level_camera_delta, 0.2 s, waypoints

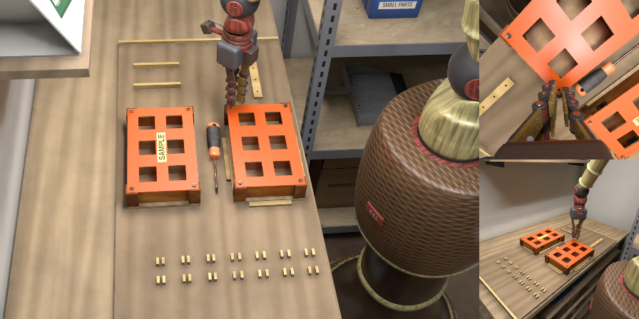R 46 1099 1152, 0 100 0, -54 0 -84, 8. Base. Camera 1208, 4 75 66, 100 -5 0

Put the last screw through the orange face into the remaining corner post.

R500508500500500500492 B500500500
